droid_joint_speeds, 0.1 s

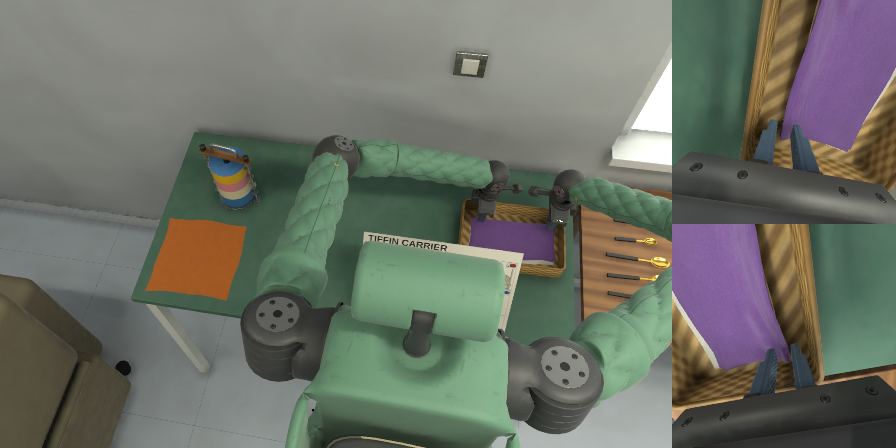R joints 79 48 -116 87 -97 55 -49, 788 -374 46, 0 1 -100, 100 3 0, 20. L joints 75 4 -111 71 82 -64 -17, 783 -166 47, -1 0 -100, -100 -4 1, 20. Torso joints 884. Base. Camera -261 14 1672, 49 14 -86, 20 -98 -5

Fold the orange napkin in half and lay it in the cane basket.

[0.11, 0.09, 0.04, 0.14, 0.01, 0.12, 0.02, 0.82, 0.10, 0.06, 0.07, 0.17, 0.01, -0.11, 0.07, 0.82, -0.002, 0.000, 0.000, 0.00]
